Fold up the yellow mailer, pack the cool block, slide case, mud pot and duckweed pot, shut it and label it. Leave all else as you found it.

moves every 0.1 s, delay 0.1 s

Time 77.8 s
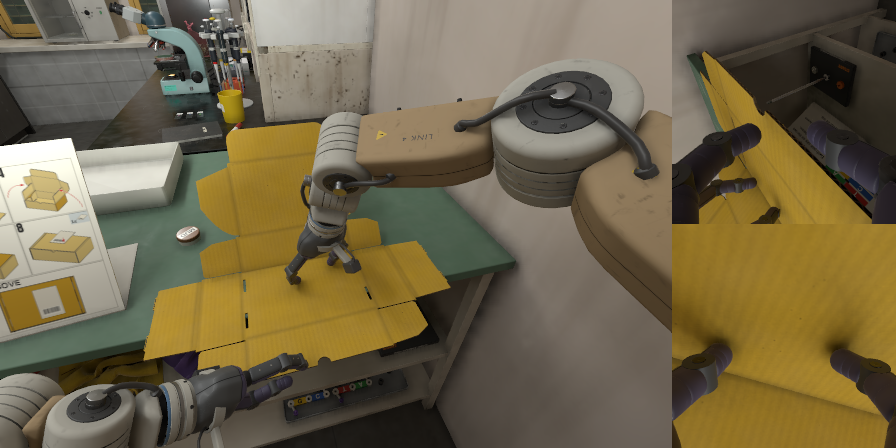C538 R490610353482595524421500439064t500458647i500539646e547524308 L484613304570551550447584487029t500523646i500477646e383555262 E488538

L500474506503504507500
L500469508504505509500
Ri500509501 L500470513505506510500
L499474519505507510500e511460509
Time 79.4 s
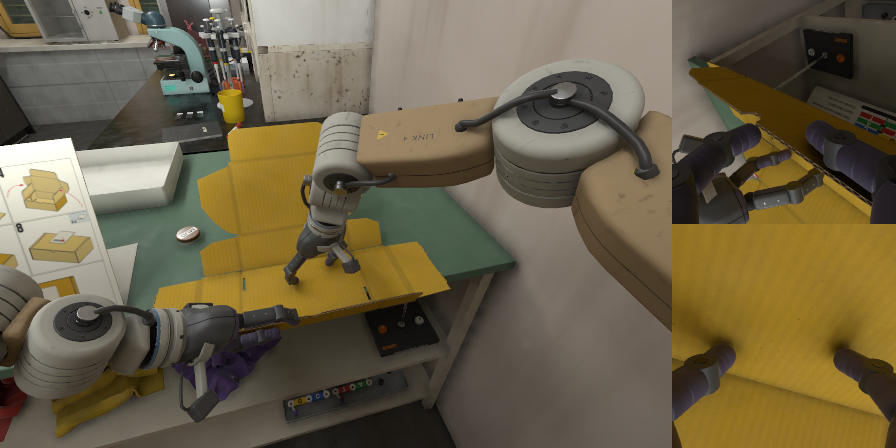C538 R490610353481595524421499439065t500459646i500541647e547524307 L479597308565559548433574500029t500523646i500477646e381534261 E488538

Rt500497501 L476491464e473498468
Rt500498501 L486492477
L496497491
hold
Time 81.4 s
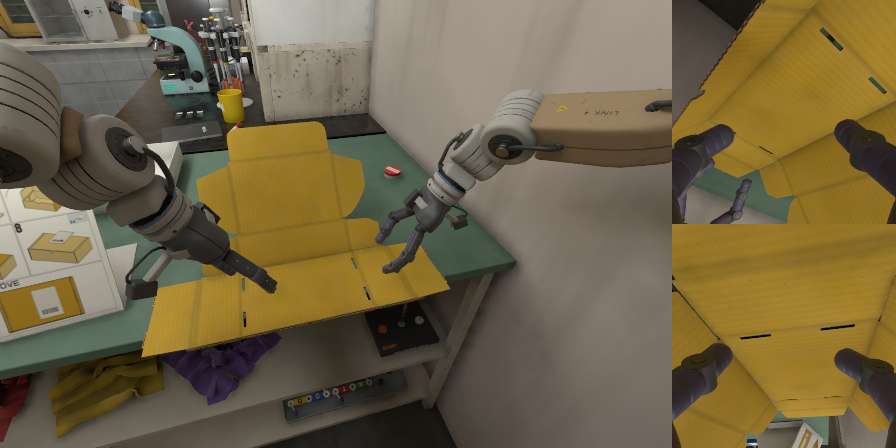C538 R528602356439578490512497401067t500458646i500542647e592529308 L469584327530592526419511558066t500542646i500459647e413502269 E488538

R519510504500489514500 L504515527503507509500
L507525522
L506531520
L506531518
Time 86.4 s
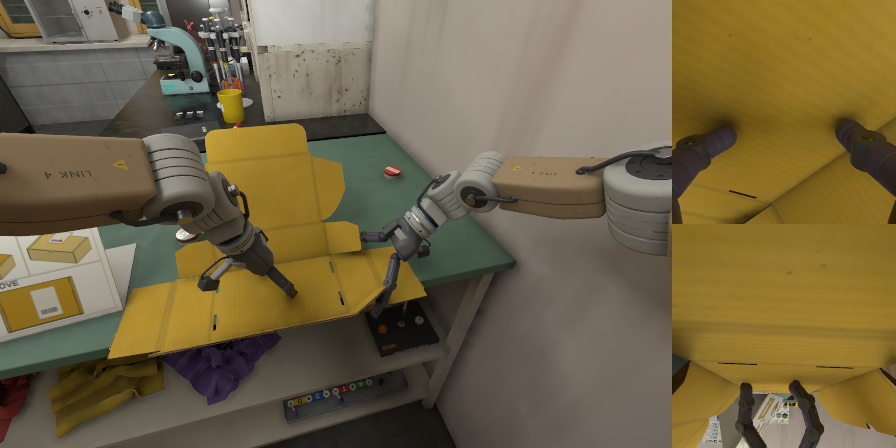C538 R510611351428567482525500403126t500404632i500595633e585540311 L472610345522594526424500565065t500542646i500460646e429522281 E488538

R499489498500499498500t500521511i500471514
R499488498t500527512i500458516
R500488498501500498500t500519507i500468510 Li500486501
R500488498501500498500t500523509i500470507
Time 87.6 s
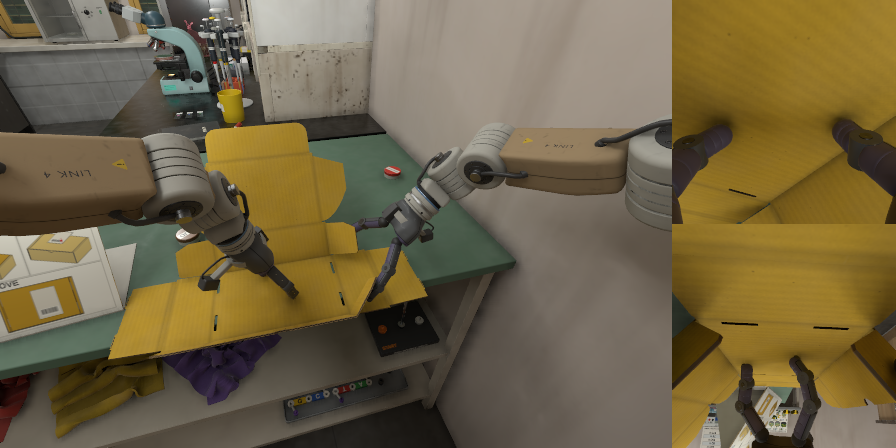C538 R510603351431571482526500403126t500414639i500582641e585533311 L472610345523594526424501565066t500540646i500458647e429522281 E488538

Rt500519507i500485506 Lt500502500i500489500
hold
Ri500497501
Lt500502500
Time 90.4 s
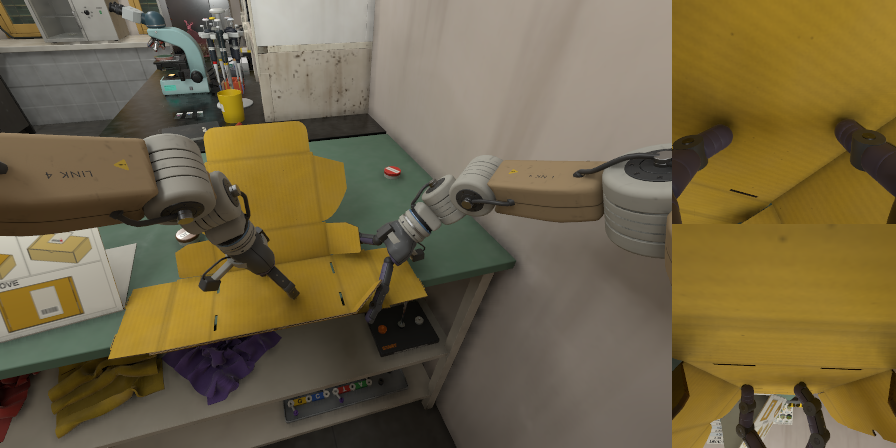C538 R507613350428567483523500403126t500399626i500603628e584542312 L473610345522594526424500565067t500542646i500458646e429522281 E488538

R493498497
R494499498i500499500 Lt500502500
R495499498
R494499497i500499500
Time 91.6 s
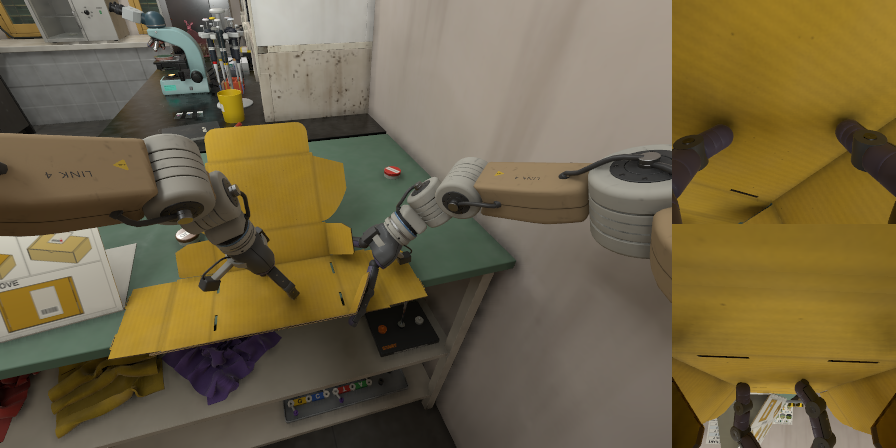C538 R500613348428567483523500403126t500399626i500602628e580543312 L473610345523594526424501565067t500542646i500458646e429522281 E488538

R494498498i500501499
R494498498
hold
R500498499 L499499499500500500500t500500501
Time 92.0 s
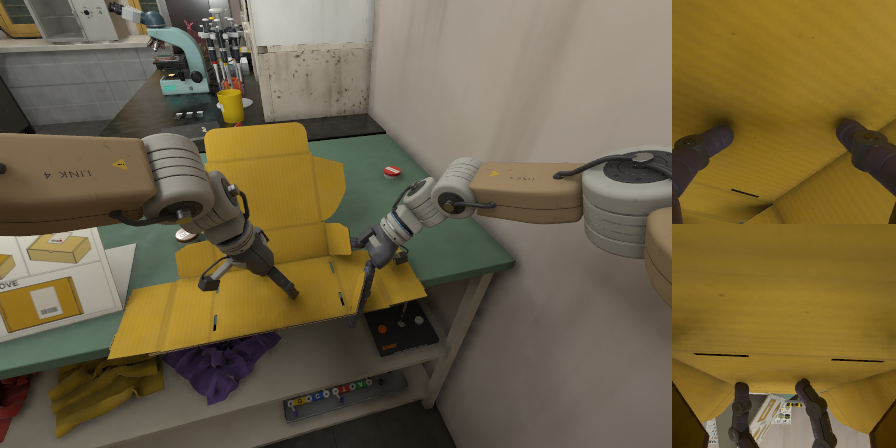C538 R499613348428567482524500403126t500398626i500604627e579543313 L472610345523594525424501565067t500543646i500459647e429522281 E488538

Ri500499501
Li500497500
Li500500499
Ri500498501 Lt500499499i500501499
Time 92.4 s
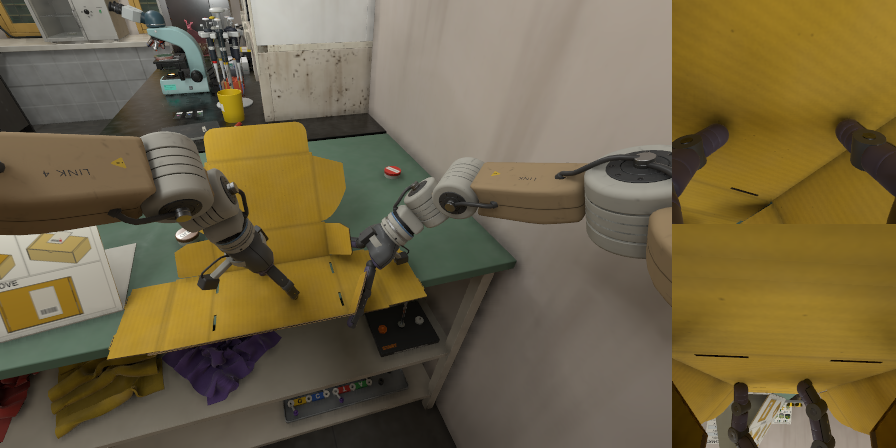C538 R499613348428567483524500403126t500398626i500604627e580543312 L473610345523594525424501565071t500543647i500455648e429522281 E488538

Li500501499
Ri500498501 L499501498t500490499i500512499
R499498499499501499500 L499502498t500478496i500530494
R498497499i500501499 L499504498t500475495i500537491
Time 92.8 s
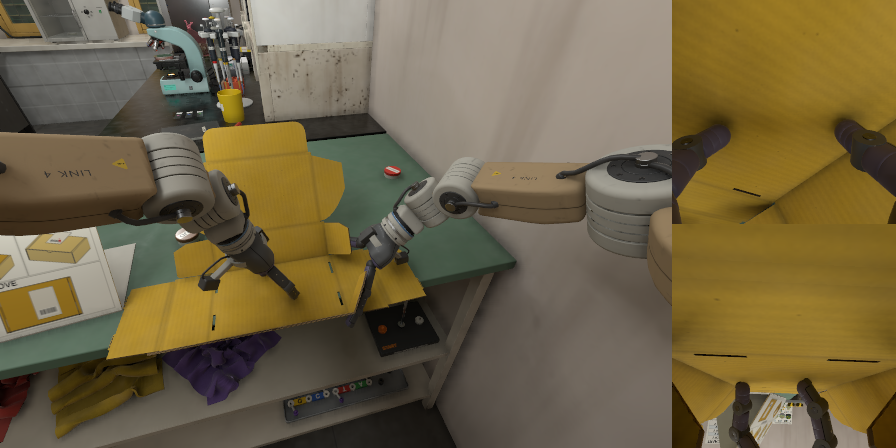C538 R499613348428567483523500403126t500398626i500601630e580543312 L473610345523594525424501565067t500541646i500457647e429522281 E488538

R497495498 Lt500487497i500524494
R496493498i500502498 Lt500509503i500488504
R495492498 Lt500525504i500471506
R495492498i500502498 Lt500529504
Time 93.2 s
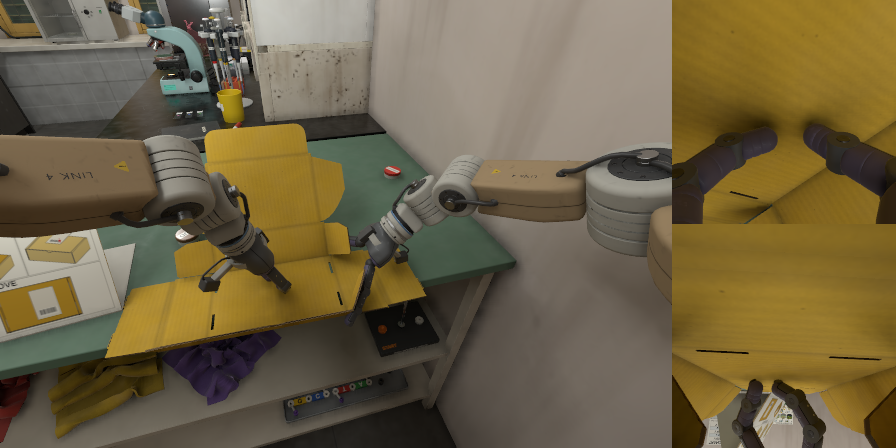C538 R498612348428567483523500403126t500398626i500601630e580542312 L473610345523594526424501565027t500525643i500480644e429522281 E488538

Ri500503498 Lt500525502i500480502
Ri500504497 Lt500518501i500485501
Li500488500
Lt500506500i500488501
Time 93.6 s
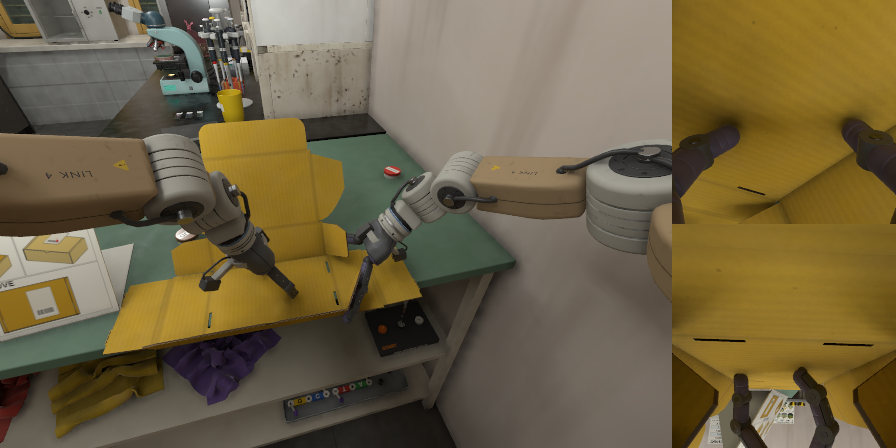C538 R498611348428567483522499403126t500398626i500604627e579541312 L473610345523594526424500565072t500551646i500462646e429522281 E488538

Lt500501500
R501500499 Lt500498500
R506503502501501500500i500499500 Lt500496500
R513505504 Lt500495500
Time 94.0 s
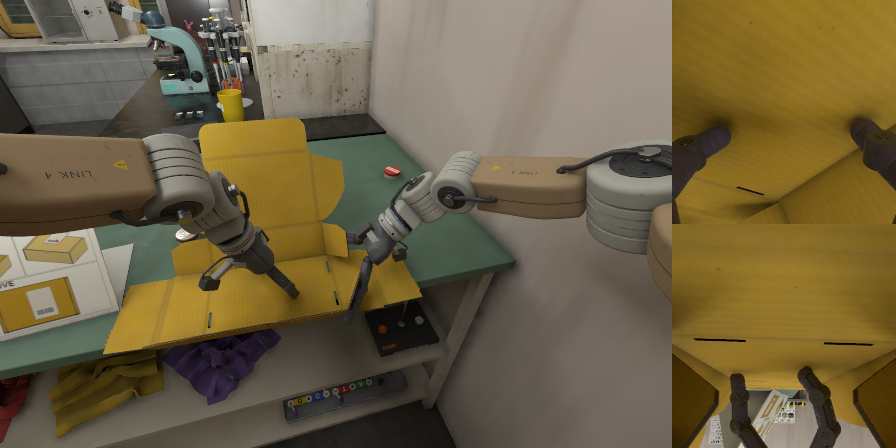C538 R498611348428567483522499403126t500398626i500604627e580541312 L473610345523594526424501565079t500552646i500457646e429522281 E488538

R518504503i500499500 Lt500493500i500495501
R522502504500499499500 L501499496500501500500t500492500
R523500504500498499500i500503498 L503489496501503499500t500491500i500497501
R523499504500498500500i500503498 L507484498503508495500t500493500
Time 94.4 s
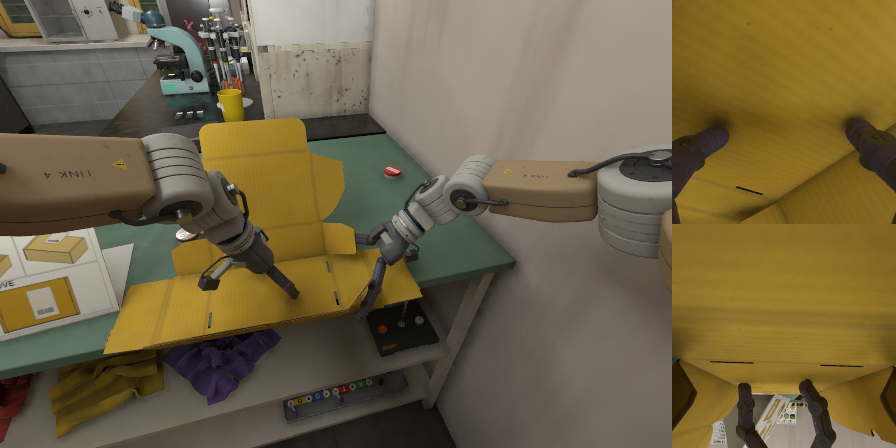C538 R507613351428567483522500403126t500398626i500599631e584542312 L473609344524594525425501566075t500545646i500453647e428521281 E488538

R524499503500498500500 L515488500506516490500t500497500i500504499
R519499502 L520495501508522487500t500499500i500506499
R509499501500499500500 L522499501509524486500t500501500
L523500501509524485500
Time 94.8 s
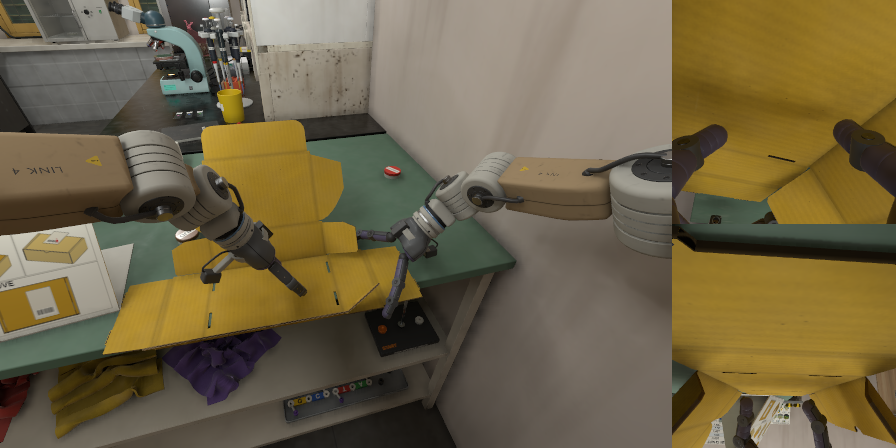C538 R515613352428567482525500403126t500398626i500602628e586542311 L479605345540588526441504580069t500541646i500455647e423522280 E488538

L523499501509524485500
L522501501508521487500
L520506502506514491500
L515507501503507495500
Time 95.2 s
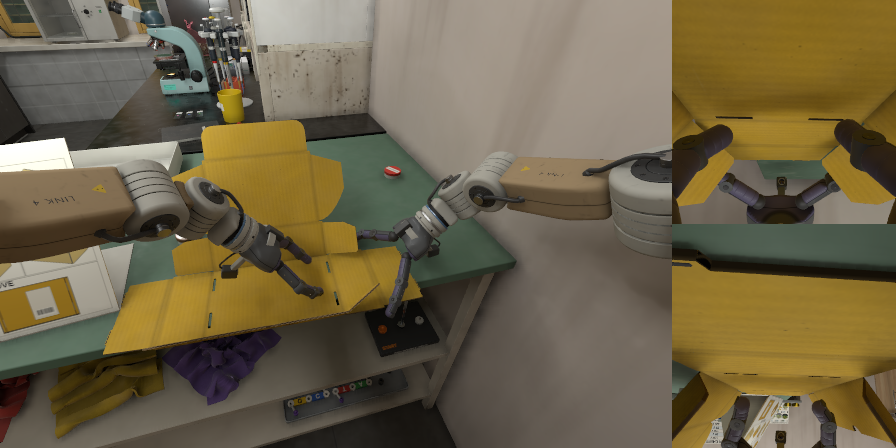C538 R516613353428567481525500403126t500398626i500602628e586542311 L491606346566573517475501597067t500542646i500458646e423535283 E488538

L507503499501503497500
hold
hold
R499498498
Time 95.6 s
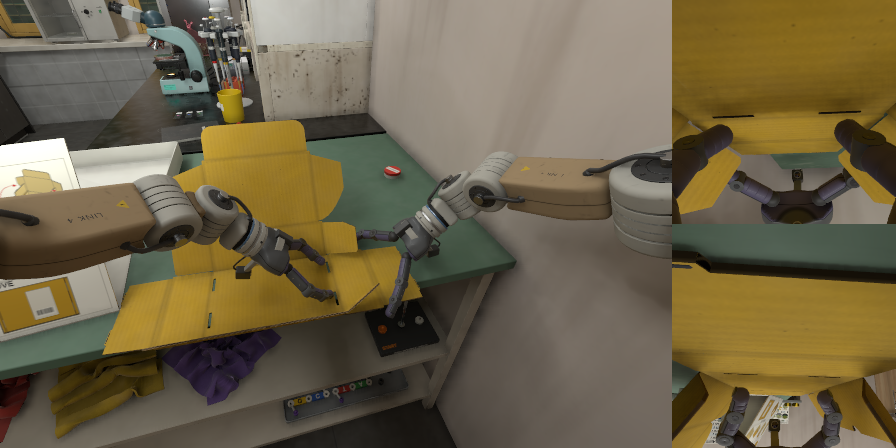C538 R516613353428567481525500403126t500398626i500602628e586542311 L494608347569571515479500598067t500542646i500458646e425538283 E488538

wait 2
L498499498
hold
L498499498
hold
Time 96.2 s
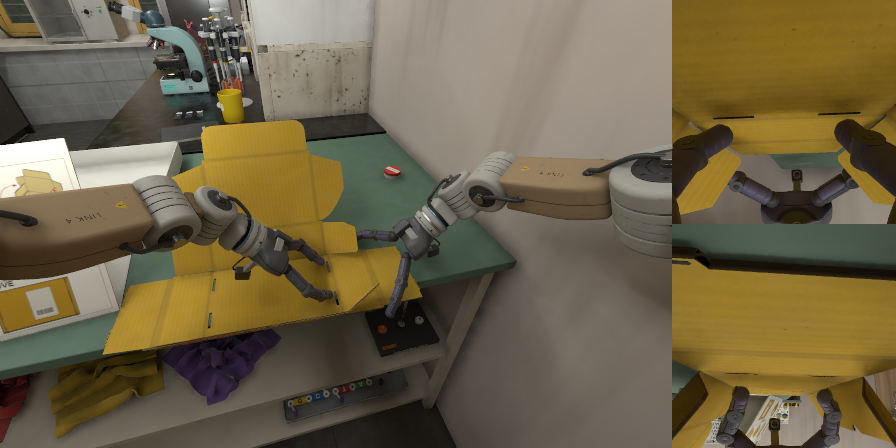C538 R516613352428567481525500403126t500398626i500602628e586542311 L494608347569571515479500598067t500542646i500458646e424538283 E488538

hold
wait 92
L499502498
L500505498
L501505499
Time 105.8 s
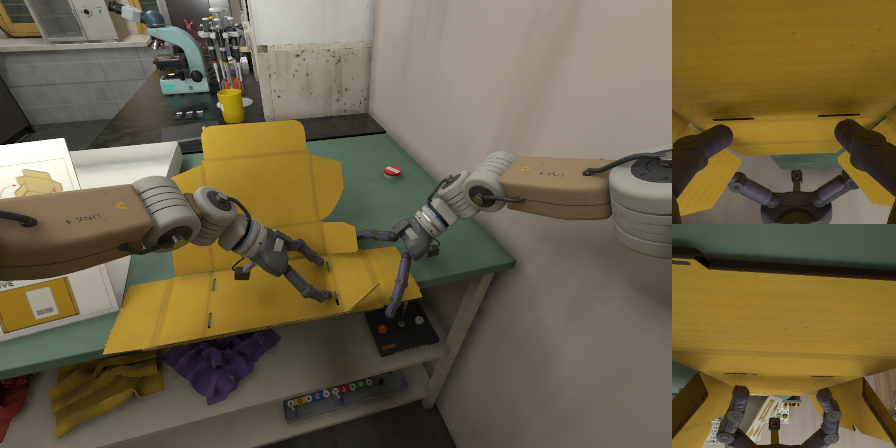C538 R516613353428567481525500403126t500398626i500602628e586542311 L494609347569571515479500598067t500542646i500458646e424538283 E488538

L503503499
L505502499
L506502499
L507503498500499500500
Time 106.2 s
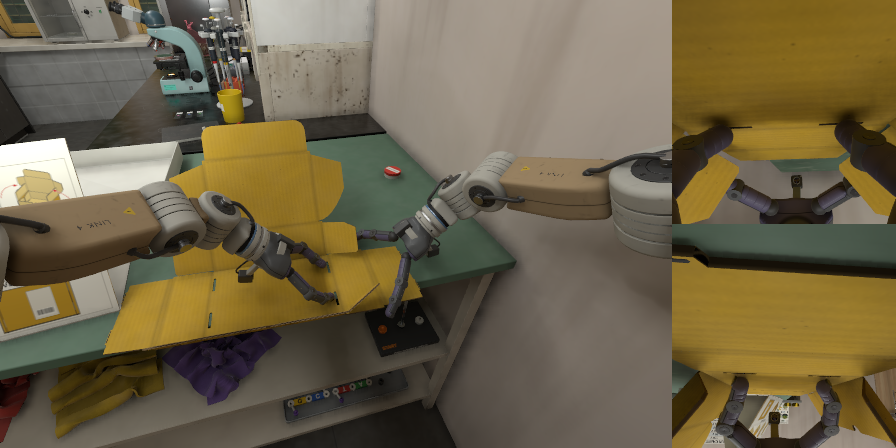C538 R516613353428567481525500403126t500398626i500602628e586542311 L496610347569571515479500598067t500542646i500458646e427540283 E488538

L508503497i500501501
L510503495500499501500
L512503493500499501500
L513503494500498500500
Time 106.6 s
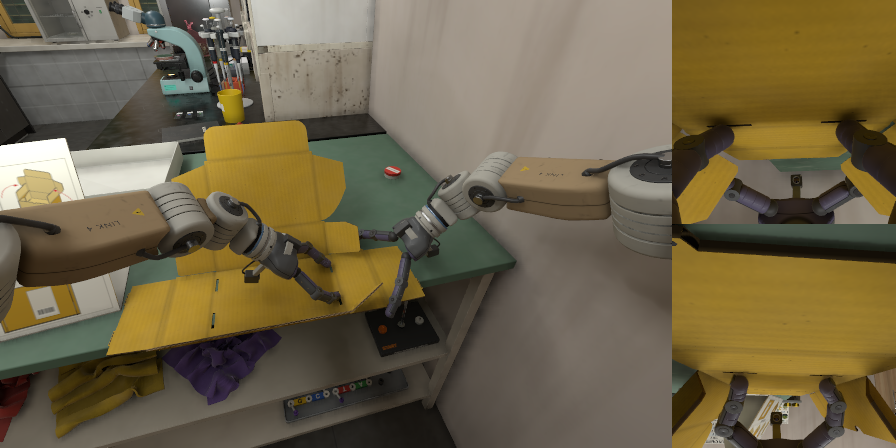C538 R516613353428567481525500403126t500398626i500602628e586542311 L498610347569571516478500598066t500543646i500460646e428540284 E488538

L514503496500498500500i500498501
L513501498501498500500
L512501498501498500500i500498501
L508501498i500498501
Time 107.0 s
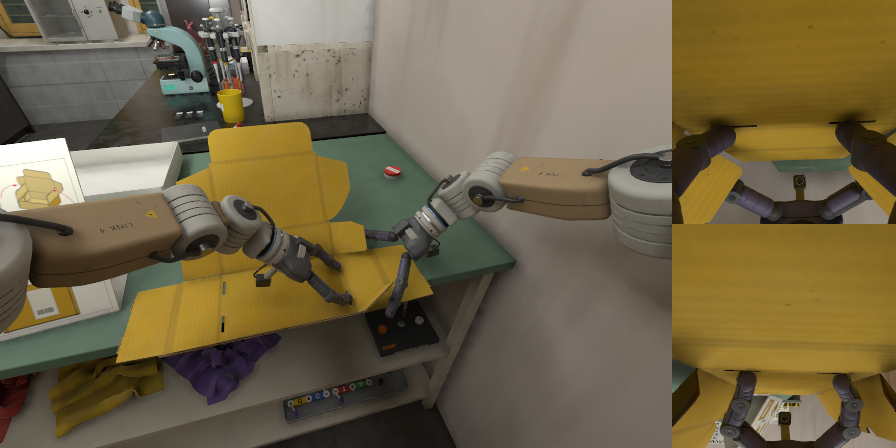C538 R516613353428567481525500403126t500398626i500602628e586542311 L504611346569571518475500597066t500542646i500460646e431540284 E488538

hold
Li500498501
hold
R498498497 Li500497500
R491499494 Lt500499500
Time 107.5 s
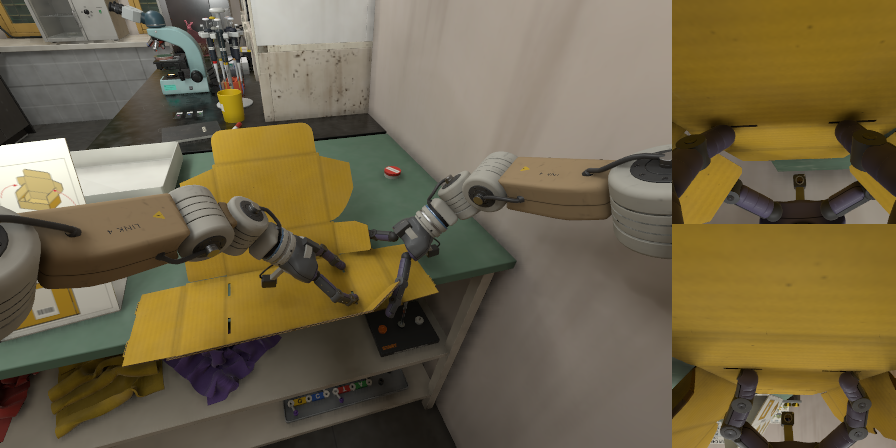C538 R516613353428567481525500403126t500398626i500602628e586542311 L505611346569570518475500597066t500542646i500460647e432541284 E488538

R485499492500499500500
R483498492
R483498493 Li500497501
R484499494
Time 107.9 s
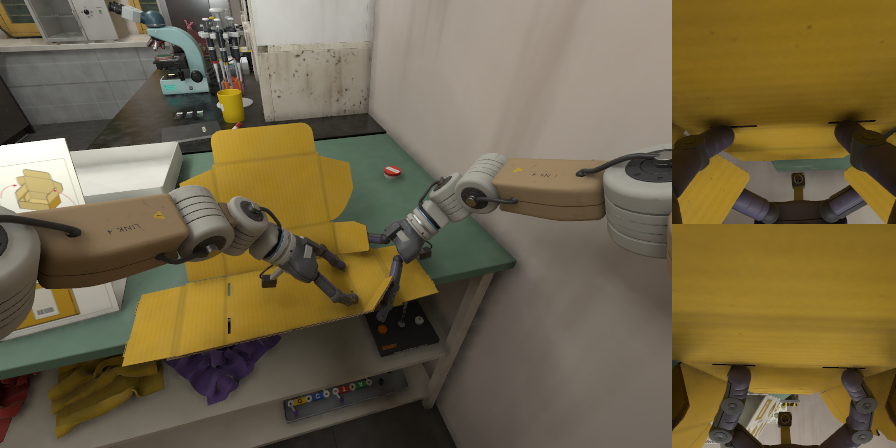C538 R510613350428567480526499403126t500398626i500602628e584542312 L505611346569570518474500597066t500542646i500459646e431541284 E488538

R486498495
R487498495
R489498495
hold
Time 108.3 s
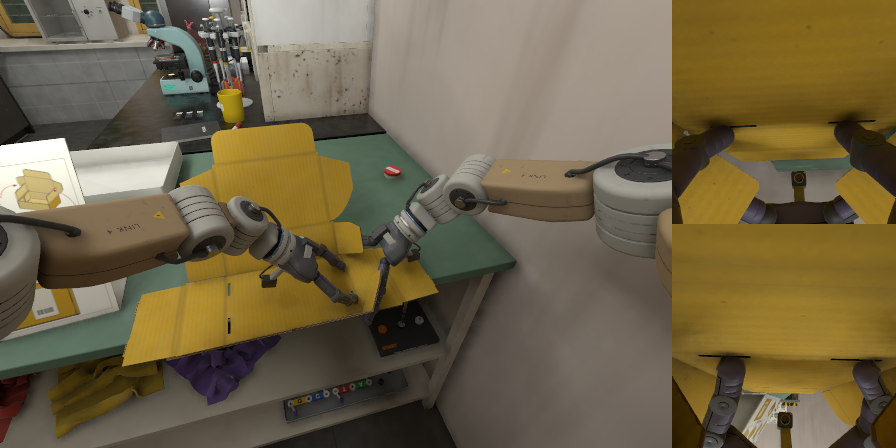C538 R505613349428567480526499403126t500398626i500603628e582542312 L505611346569571518474500597066t500541646i500459647e431541284 E488538

R495497498
Ri500498501 Lt500501501
Ri500498502
R496497498
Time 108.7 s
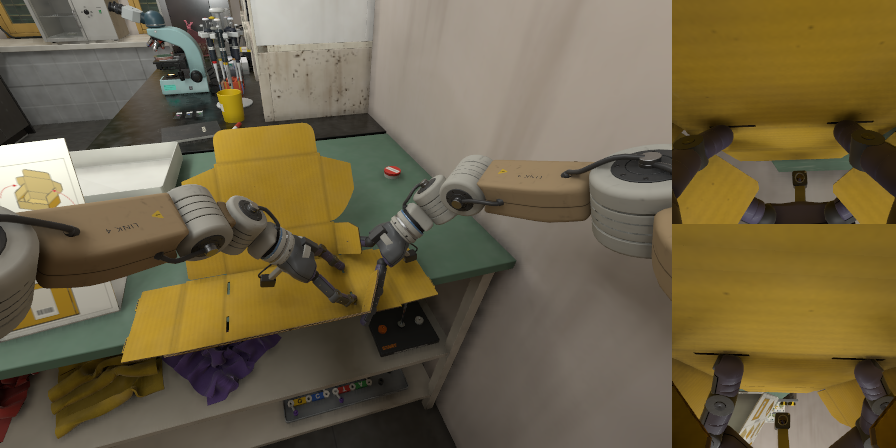C538 R504613348428566479527499404126t500398626i500603628e581542312 L505611346568571518475500597066t500541647i500458646e431540284 E488538

R495495498500502499500i500498501 L502502498t500501500
R494492497500503499500i500497502
R494489497i500497502
R494487497
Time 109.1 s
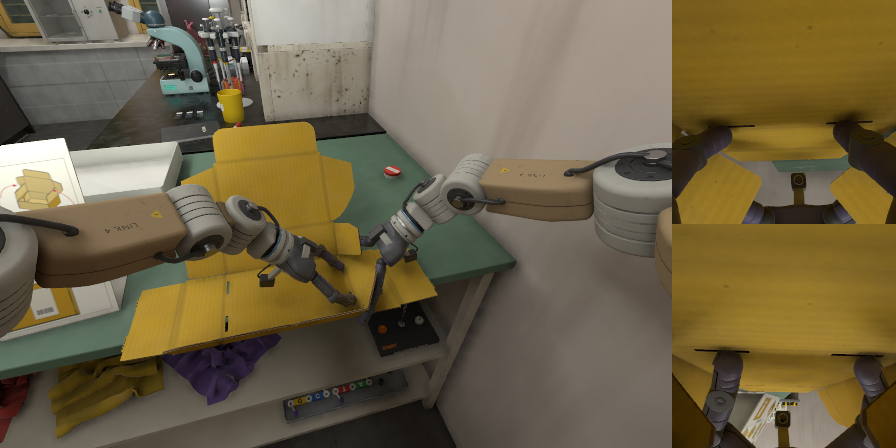C538 R504612348428567480526499403126t500398626i500601629e582542312 L504611346569571517475500597066t500541647i500458646e431540283 E488538

R494486498
R494485498 L504503498t500502499i500499501
R494485498501502498500
R495487497501501496500i500501499 Li500499502
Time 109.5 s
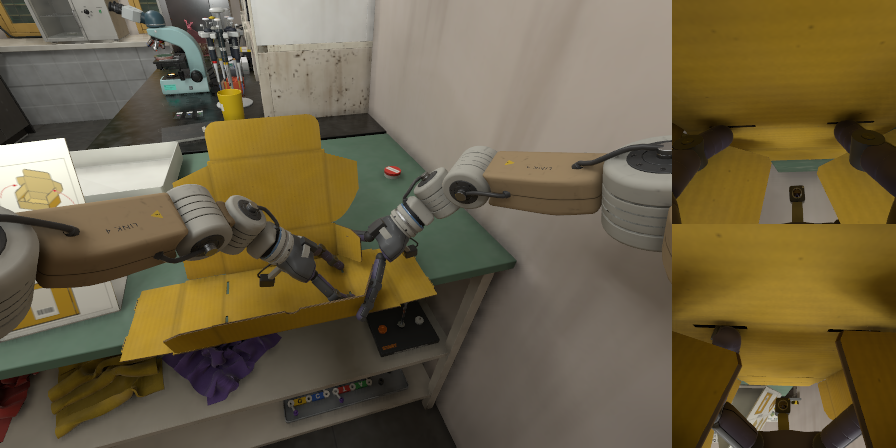C538 R503608348428567481525500403126t500398626i500601630e583539312 L504611346569571517475500597067t500542646i500459646e431541283 E488538

R496488497501501495500
R496488498501501496500
Ri500502499
Lt500500501
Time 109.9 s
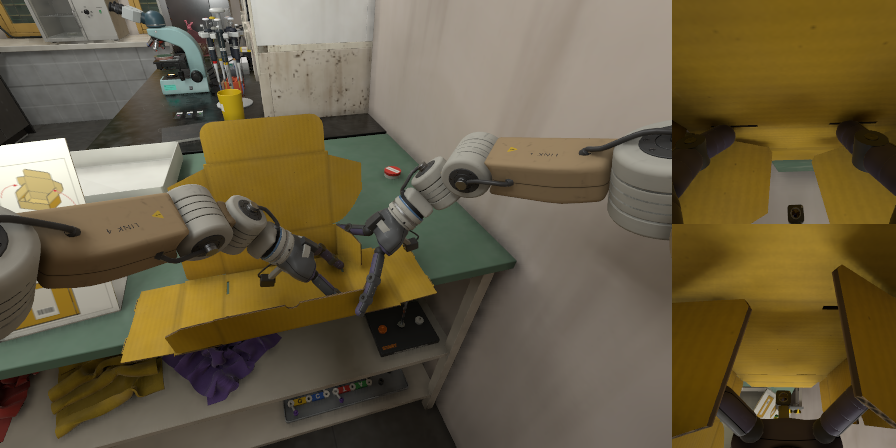C538 R503605347431570482524499403126t500398626i500601630e583536312 L505611347569571518475500597066t500543645i500460647e431541284 E488538

Ri500502499 Li500497501
R497496498
Rt500503503i500493506
R497495499t500504503i500490508 Li500497501
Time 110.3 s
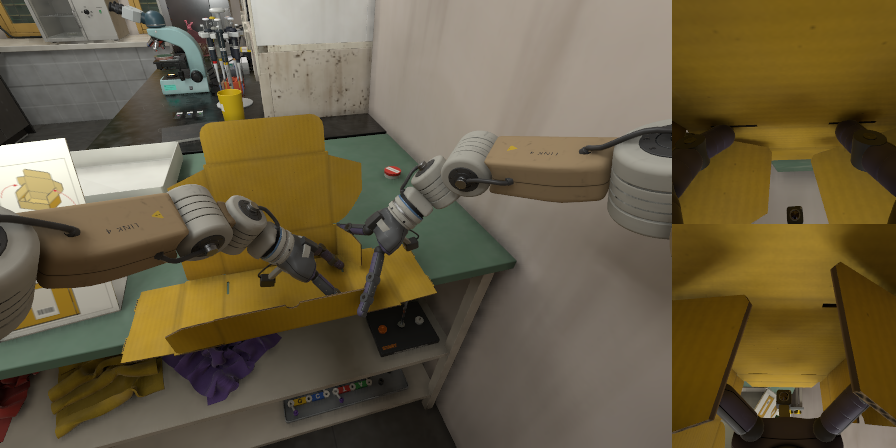C538 R503605347431570482524499403126t500398626i500605626e583536312 L505611347569571518475500597066t500542646i500459647e431541284 E488538

R498494500501499499500
R498494500i500495504
R499494500i500498501 Lt500499500i500496501
R500494499
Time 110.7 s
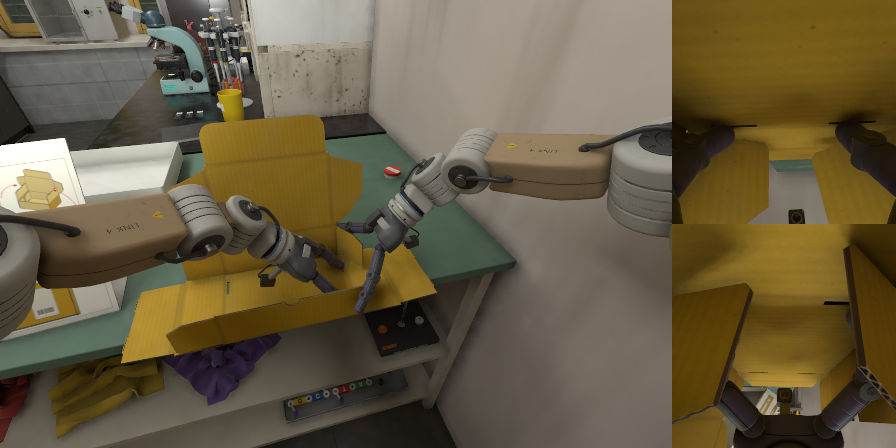C538 R503604348432571482525499403126t500401628i500598632e582535312 L505611347569571518475500597066t500542646i500459647e431541284 E488538

R500494499t500504503i500497502
hold
Rt500504503i500497502
Ri500497502
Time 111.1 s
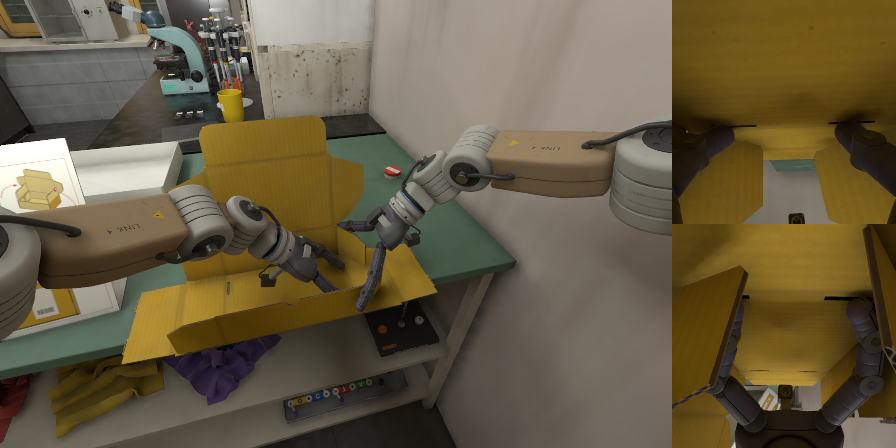C538 R503603348432571482524499403126t500404630i500598632e583534312 L505611347569570518474500597066t500542646i500459647e432541284 E488538

hold
Rt500503502i500497502
R497496498501499496500
R496496498502499492500 Li500496501
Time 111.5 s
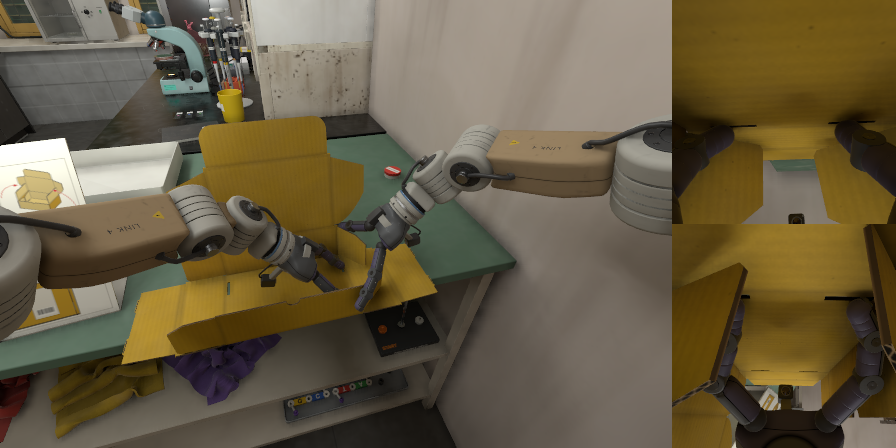C538 R503603348433572482524499403126t500405631i500596633e582533312 L505611347569570518474500597066t500542646i500459647e431541284 E488538

R496495498503499490500t500502502
R496494498504498490500
R496494498503498493500
hold
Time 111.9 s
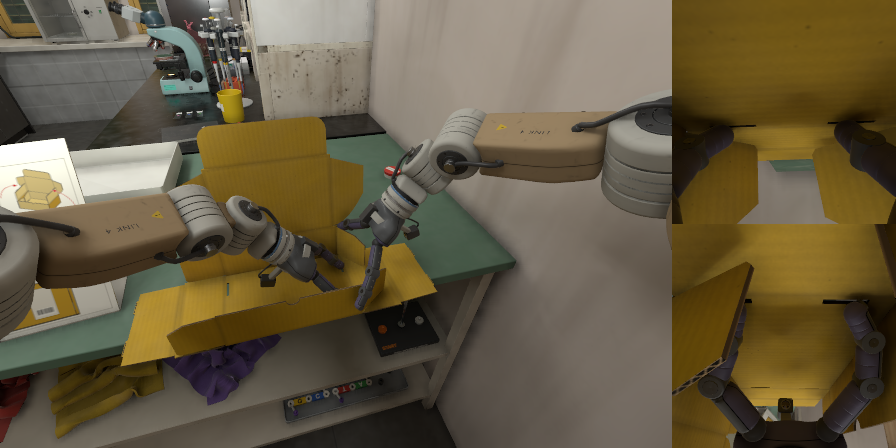C538 R504603348442580485524499403126t500406632i500596633e578529312 L505611347568571519474500597066t500541646i500458647e431541284 E488538

R498495498
R499495498 Lt500500501
hold
hold
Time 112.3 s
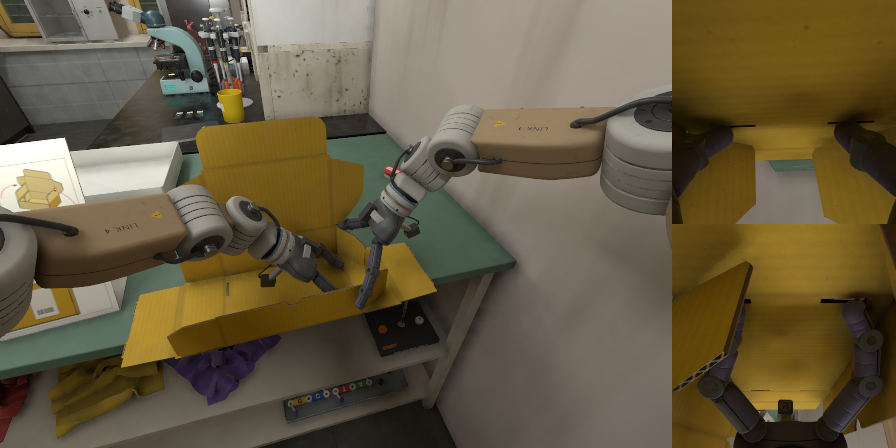C538 R504603348443581484524499403126t500407633i500595633e577528312 L505611347568570519474499596066t500541646i500458647e431540284 E488538

hold
R497500499500498504500 L503503496499501500500
R497504499499497509500 Lt500501500
R498505499499497510500
R499504498499498509500
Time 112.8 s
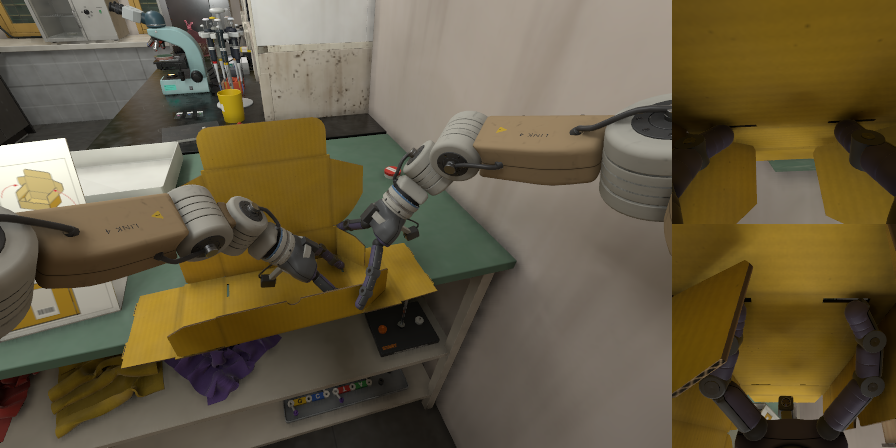C538 R503604349437575482526499403126t500406632i500596633e579533312 L505611347568571519474500596066t500542646i500459647e431541284 E488538

R500501499t500503502i500496502
R501499499
R501498499t500503502
R501497499500500500500t500503502i500496502 Li500496500
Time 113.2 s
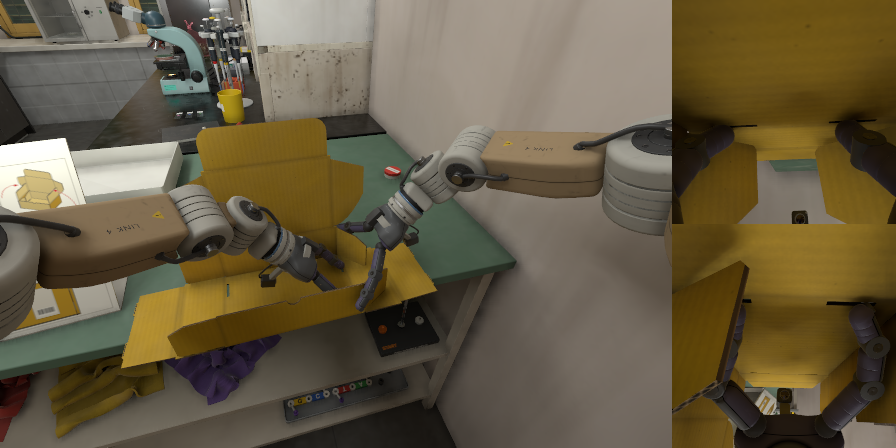C538 R503604349432571481527500404126t500407633i500594634e581535312 L505611347568570519474500596066t500542646i500459647e432541284 E488538

Rt500503502i500496502
Rt500503502i500496502
Rt500503502i500497502
Rt500503502i500497502
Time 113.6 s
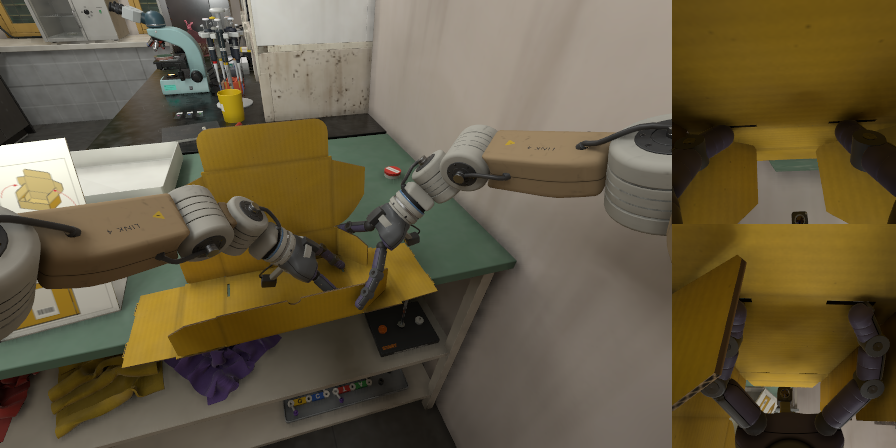C538 R504604349432571481527500404126t500409634i500591635e581535312 L505611347568570519474500596066t500542646i500459647e431541284 E488538

R499498498
hold
Ri500496502
hold
